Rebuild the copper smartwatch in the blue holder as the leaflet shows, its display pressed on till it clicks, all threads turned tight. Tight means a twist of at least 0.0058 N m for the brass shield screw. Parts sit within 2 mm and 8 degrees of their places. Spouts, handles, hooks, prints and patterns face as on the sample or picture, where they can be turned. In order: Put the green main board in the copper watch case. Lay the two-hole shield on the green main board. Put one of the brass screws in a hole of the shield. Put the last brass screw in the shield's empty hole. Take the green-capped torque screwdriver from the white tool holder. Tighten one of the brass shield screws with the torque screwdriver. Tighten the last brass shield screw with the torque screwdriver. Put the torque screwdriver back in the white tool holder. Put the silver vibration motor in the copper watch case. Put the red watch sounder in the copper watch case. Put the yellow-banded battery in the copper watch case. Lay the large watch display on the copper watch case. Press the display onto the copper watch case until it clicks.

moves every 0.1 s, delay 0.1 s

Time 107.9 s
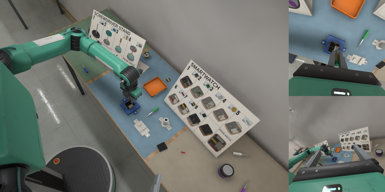C559 R520636265527521594587538467110e467708204 L481734386500600501568501426011e409680444

L499502501500562500500
L499502500500562500500
L499502500500562499500
L499502500499562499500
L499502500499562500500
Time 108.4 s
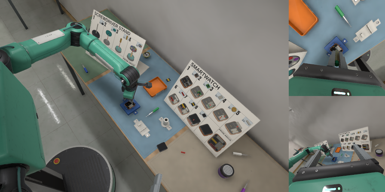C559 R520636265527521594587538467110e467708204 L481734386500600501464501407011e411673446

L499502500499562500500
L499502500500562499500
L498502500500562499500
L499502500499562500500
L499502500499562501500
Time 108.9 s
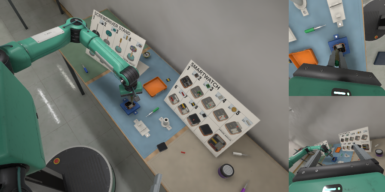C559 R520636265527521594587538467110e467708204 L481734386500600501400501492011e412668447

L499502500500562500500e505489500
L498502500500563499500
L498502500500562500500
L498502500500562500500
L498502500500562501500
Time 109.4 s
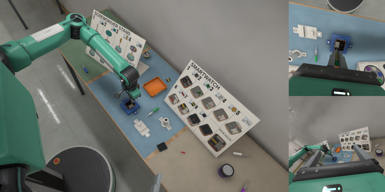C559 R520636265527521594587538467110e467708204 L481734386500600501449500586011e414662447

L498502500500562501500
L498502500500560500500
L498502500500549500500
L498502501500536500500
L498502501500520500500
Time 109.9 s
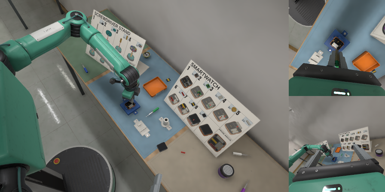C559 R520636265527521594587538467110e467708204 L481734386500600501544499590011e415659447

L498502501500508500500
hold
hold
L498499501
L498497501500498501500
L499497500500488500500
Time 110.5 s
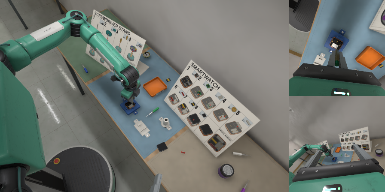C559 R520636265527521594587538467110e467708204 L481734386500600500554499584011e415658447

L499497500500474500500
L498499500500459500500e500501500
L498499501500447500500
L499499500500441500500
L499499500500439500500
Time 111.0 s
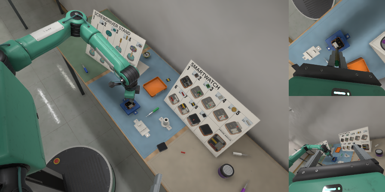C559 R520636265527521594587538467110e467708204 L481734386500600501501499600011e415658447

L499500500500439500500
L499499501500439499500
L498499501500440499500
L498499501500440500500
L498500500500439500500
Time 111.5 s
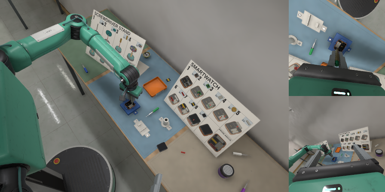C559 R520636265527521594587538467110e467708204 L481733386500600500411500545011e413663447

L499500500500439500500
L499499500500440500500
L499499500500441499500e499507498
L499499500500451499500
L498500500500465500500
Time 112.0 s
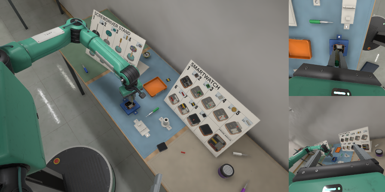C559 R520636265527521594587538467110e467708204 L481734386500600500419500441011e412668447

L498501500500481500500
L499501500
L499502500
L499503501500502500500
L499503500500512500500
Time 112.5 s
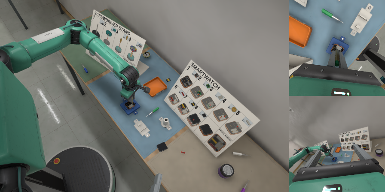C559 R520636265527521594587538467110e467708204 L481734386500600500443500418011e411670447

L499503500500526500500
L499503500500542500500
L499503501500554500500
L498503501500560500500
L498503501500561500500
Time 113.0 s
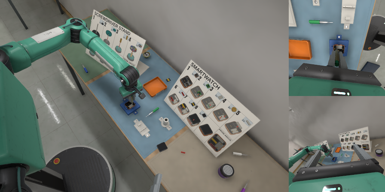C559 R520636265527521594587538467110e467708204 L481734386500600501408500461011e412668447

L498503500500562500500
L498503500500562501500
L498503500500562501500
L498503501500562501500
L498503501500562500500
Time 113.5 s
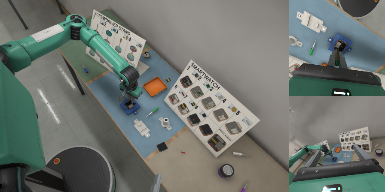C559 R520636265527521594587538467110e467708204 L481734386500600500424500565011e414663447

L498503501500562500500e505490499
L498503501500561500500
L498503500501560500500
L498503500501549500500
L498503501500537500500
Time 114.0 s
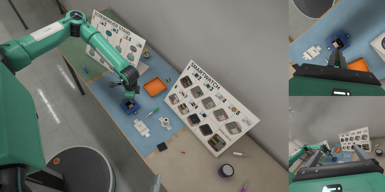C559 R520636265527521594587538467110e467708204 L481734386501600500522500597011e415658447

L498503501500520501500
hold
L498503501500502500500
hold
hold
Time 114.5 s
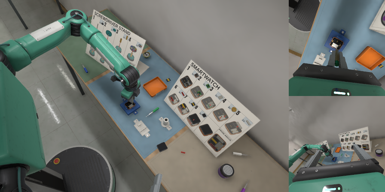C559 R520636265527521594587538467110e467708204 L481734385500600500554500584011e415657447

L498500501500486501500
L498497501500469501500
L499496500500455500500
L498495500500447500500
L497496500500444500500
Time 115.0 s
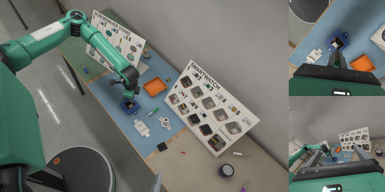C559 R520636265527521594587538467110e467708204 L481734386500600500517500598011e415658447

L498497500500442500500
L498498500500442500500e500504499
L498498499500442500500
L497499499500442500500
L496500499500443500500
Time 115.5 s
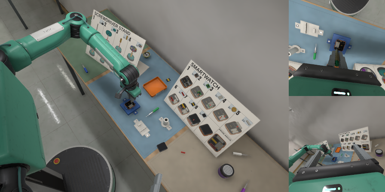C559 R520636265527521594587538467110e467708204 L481732385500600500423500564011e414661448

L497499499500443500500
L497499499500442500500
L498499499500442500500
L497499499500441500500
L497499499500442499500
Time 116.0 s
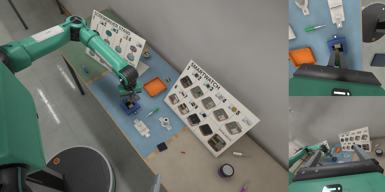C559 R520636265527521594587538467110e467708204 L480732385500600500406500465011e412666447

L497499500501442500500e499508498
L497500499500442500500
L498499499500442500500
L497499499500442500500
L498499499500442500500
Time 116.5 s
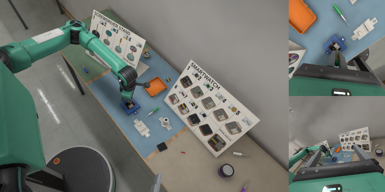C559 R520636265527521594587538467110e467708204 L479732384500600500485500401011e410671447

L497500499500442500500e499509497
L497500499500442500500
L497499499500442500500
L497499499500442500500
L497499499500442500500
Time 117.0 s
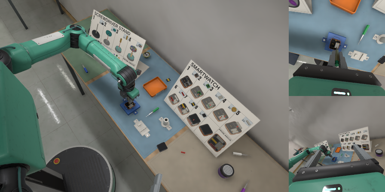C559 R520636265527521594587538467110e467708204 L478732383500600500579500438011e409677445

L497500498500443500500
L497500498500443500500
L497499499500447501500
L497499499500466500500e500506497
L498499500500487500500
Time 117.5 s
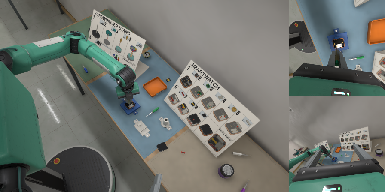C559 R520636265527521594587538467110e467708204 L477732382500600500593500536011e407685443

hold
hold
hold
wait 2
L499502501500497500500
L498505501500494500500
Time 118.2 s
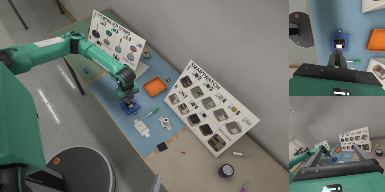C559 R520636265527521594587538467110e467708204 L477732382500600500589500546011e407685443

L498506501500494500500
L499504501
L499503501
hold
hold
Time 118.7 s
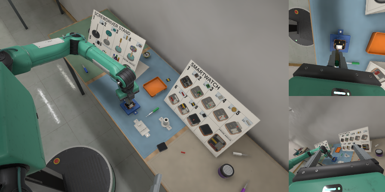C559 R520636265527521594587538467110e467708204 L477734383500600500585500552011e406686443

L498502501500512500500
L498502501500526500500
L498502501500542500500
L498502501501554500500
L498502501501560500500
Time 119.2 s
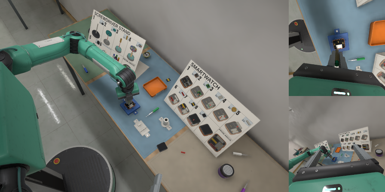C559 R520636265527521594587538467110e467708204 L477734383500600500598500521011e407684444

L499502501500562500500
L499501501500562500500
L499501501500562499500e504485504
L498501500500562499500
L498501500500561499500
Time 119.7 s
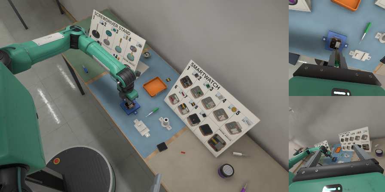C559 R520636265527521594587538467110e467708204 L477734383500600500563500422011e409677446

L499501500500561500500
L499501500500561500500
L499501500500562500500
L498501500500562499500
L498501500499562500500e503488502
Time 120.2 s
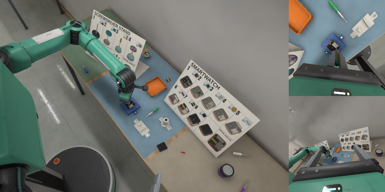C559 R520636265527521594587538467110e467708204 L477734383500600501459500409011e411671447

L499501500499562500500
L499501500500561500500
L499501500500562500500
L498501500500562500500
L498501500499561500500
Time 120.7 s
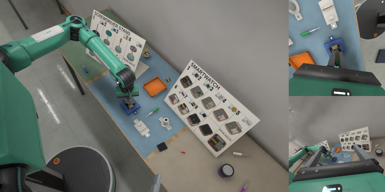C559 R520636265527521594587538467110e467708204 L477734383500600501400500498011e412665448

L498501501500561500500
L498501500500562500500e505489499
L498501500500562500500
L499501500500561501500
L499501500500560501500
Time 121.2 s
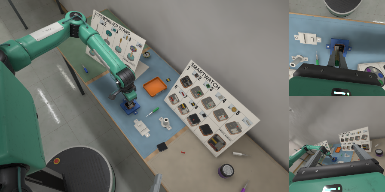C559 R520636265527521594587538467110e467708204 L477734383501600500454500589011e414659448

L498501500500559500500
L498501500500549500500
L498501501500535500500
L498501501500519500500
L498501501501507500500
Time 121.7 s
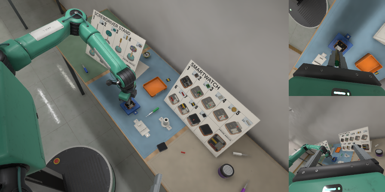C559 R520636265527521594587538467110e467708204 L477734383500600500543500590011e415656448

hold
hold
L498499501
L498497501500498500500
L499497501500488500500
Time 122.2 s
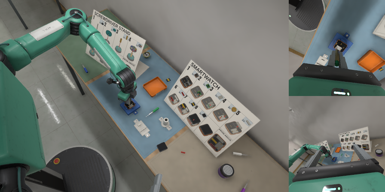C559 R520636265527521594587538467110e467708204 L477734383500600500549500587011e415656448

L499497500500475500500
L498498500500459500500e501502499
L498499500500447500500
L499499500500442500500
L499500500500441500500
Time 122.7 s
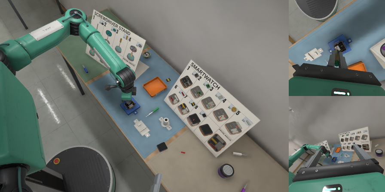C559 R520636265527521594587538467110e467708204 L477733383500600500495500600011e414657448

L499499501500440500500
L498500501499440500500
L498499501500440500500
L498499500500441500500e499507499
L499499500500441499500
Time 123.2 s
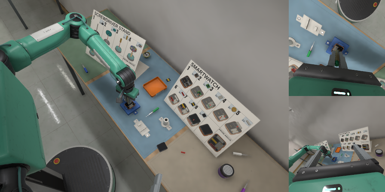C559 R520636265527521594587538467110e467708204 L477734383500600500409500542011e413662448

L499499500500440500500
L498499500500441500500
L499499500500441500500
L499500500500440500500
L499500500500440500500e499508498
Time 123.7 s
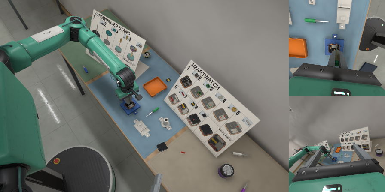C559 R520636265527521594587538467110e467708204 L477733383500600500421500439011e411667448

L498500500500440500500
L499499500501440500500
L499499500500440500500
L499499500500440500500
L499499501500440500500
